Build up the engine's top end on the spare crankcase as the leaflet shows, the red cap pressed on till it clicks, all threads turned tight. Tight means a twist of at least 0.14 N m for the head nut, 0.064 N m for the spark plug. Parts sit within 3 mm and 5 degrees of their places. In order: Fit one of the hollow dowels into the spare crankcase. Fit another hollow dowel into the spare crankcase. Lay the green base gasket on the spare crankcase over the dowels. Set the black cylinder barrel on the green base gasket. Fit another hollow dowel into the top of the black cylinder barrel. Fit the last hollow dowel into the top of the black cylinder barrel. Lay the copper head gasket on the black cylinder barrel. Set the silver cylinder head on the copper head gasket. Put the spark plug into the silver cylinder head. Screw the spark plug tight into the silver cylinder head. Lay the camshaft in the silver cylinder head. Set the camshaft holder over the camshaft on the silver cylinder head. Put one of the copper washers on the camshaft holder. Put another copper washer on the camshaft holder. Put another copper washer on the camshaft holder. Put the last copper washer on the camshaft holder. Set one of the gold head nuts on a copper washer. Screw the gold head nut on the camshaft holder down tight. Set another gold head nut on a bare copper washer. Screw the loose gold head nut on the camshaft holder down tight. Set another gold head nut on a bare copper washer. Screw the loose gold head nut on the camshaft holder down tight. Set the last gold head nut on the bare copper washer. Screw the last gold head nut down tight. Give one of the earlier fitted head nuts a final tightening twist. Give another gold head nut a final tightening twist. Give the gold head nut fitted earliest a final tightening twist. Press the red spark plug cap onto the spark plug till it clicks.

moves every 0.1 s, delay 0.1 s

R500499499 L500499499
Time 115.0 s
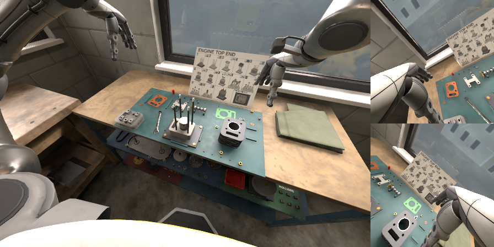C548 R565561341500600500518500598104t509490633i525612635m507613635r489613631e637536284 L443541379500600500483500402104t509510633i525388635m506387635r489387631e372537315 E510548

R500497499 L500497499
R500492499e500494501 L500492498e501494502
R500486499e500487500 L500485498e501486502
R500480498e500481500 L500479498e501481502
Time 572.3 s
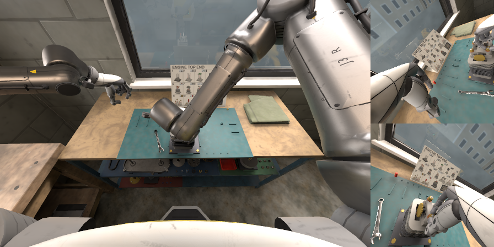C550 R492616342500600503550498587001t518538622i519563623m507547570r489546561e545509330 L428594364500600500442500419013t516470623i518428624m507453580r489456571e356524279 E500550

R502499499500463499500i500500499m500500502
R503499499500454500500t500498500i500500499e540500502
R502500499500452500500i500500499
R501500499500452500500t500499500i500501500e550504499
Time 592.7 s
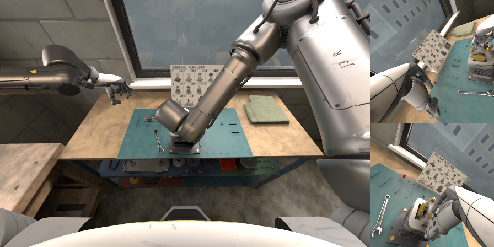C550 R492616342501600503507497600010t517532622i518570623m507547580r489543571e557511331 L428594364500600500442500419013t516470623i518428624m507453580r489456571e355524279 E500550

R501499499500485501500t500504500i500495500
R500500498t500504500
Rt501504500i501495500
Rt501504500i501495500
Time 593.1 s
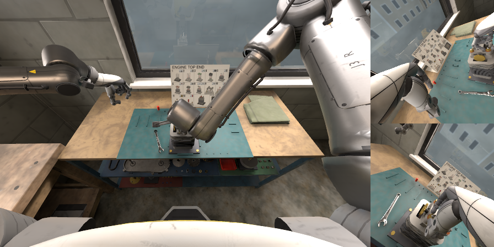C550 R492616342500600503494497600004t517536622i518566624m507547580r489543571e561511331 L427594364500600500442500419013t516470623i518428624m507453580r489456571e355524278 E500550

R502499499t500499500i501495500
Rt500499500i500495500
Rt500503499i500497498
Rt501510497i501493496m500500497r500501498
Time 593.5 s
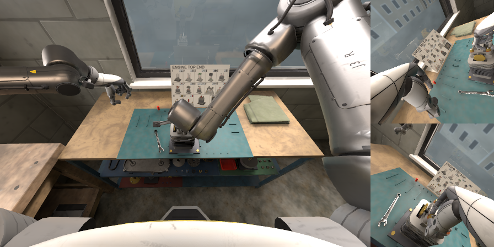C550 R492616342499600503494497600002t517536622i519562624m507547580r489543571e562511331 L428594364500600500442500419013t516470623i518428624m507453580r489456571e355524278 E500550

Rt501514496i502490494r500500497
R501499498500505500500t501514495i502489494m500500496e491498499
R501499499500514500500t501513495m500500497r500500497e482497499
R500500499500520500500t501512496i502490495m500500497r500500497
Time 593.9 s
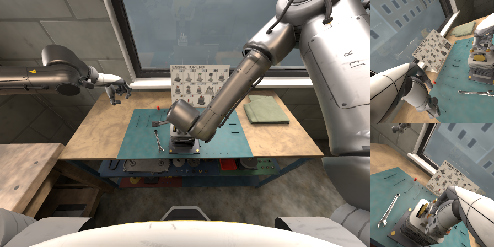C550 R492615343499600504503496600000t518539621i520559621m507547577r489543568e559510331 L428593364500600500442500419013t516470623i518428624m507453580r489456571e355524279 E500550

R501503498500523500500t501512496m500500497r500500497
R501506499500523499500t501513496m500500497r500501497
R500506499500523499500t501513496m500500497r500501497
R500506499500524500500t501513496m500500497r500501497e476505500
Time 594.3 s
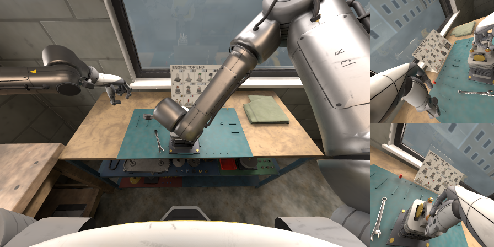C550 R492614343501600504535496593000t518538622i521558621m507548573r489544564e550511331 L427594364500600500442500419014t516470623i518428624m507453580r489456571e355524279 E500550

R500506499499524500500t501513496m500500497r500501497
R500506499499524499500t501513495m500500497
R500506499500524499500t501513495m500500497r500501498
R500506499500519500500t501513495m500501498r500501499
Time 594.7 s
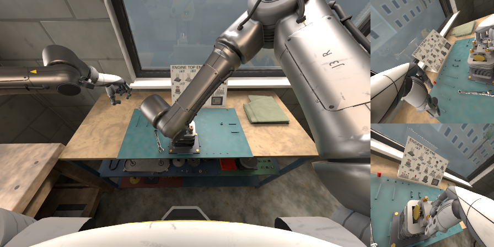C550 R492614343502600503565496576000t518537622i521558620m507548569r489546561e543511331 L428594364500600500442500419014t516470623i518428624m507453580r489456571e356524279 E500550

Rt501514496m500501498
Rt501512496i500494498m500501500r500500501
Rt500505498i499500501m500499505r500499505
Rt499497500i498508503m500499509r500499506
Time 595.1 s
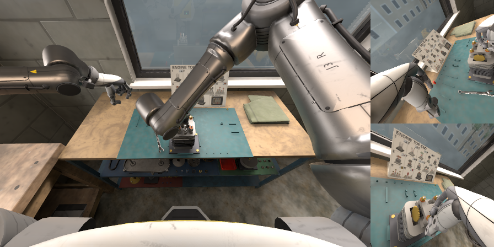C550 R492614343502600503571496571000t518537622i521559620m507548569r489546562e542512331 L428594364500600500442500419014t516470623i518428624m507453580r489456571e355524279 E500550

Rt499495500i498511503m500500508r501497508
Ri497512505m500500507r500498507
R502504499i497511505m499501506r500499505
Ri497511506
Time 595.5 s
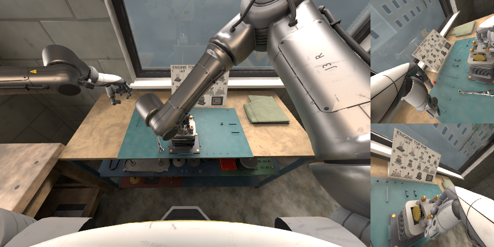C550 R492615342502600503571496571005t517533622i520562619m507547578r489543571e542512331 L428594364500600500442500419013t516470623i518428624m507453580r489456571e356524279 E500550

Ri497512506
Ri497513507
Ri497514507
Ri499502501
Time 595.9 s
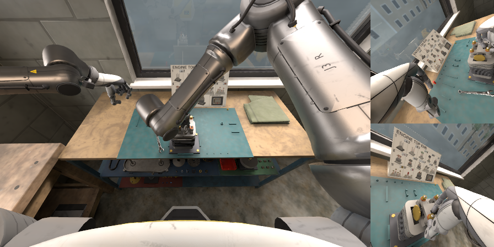C550 R492616342502600503571497571012t517533622i517575626m506547580r489544571e542513331 L428594364500600500442500419013t516470623i518428624m507453580r489456571e356524279 E500550

Ri501495498
Ri501494498
hold
R501499499500498500500
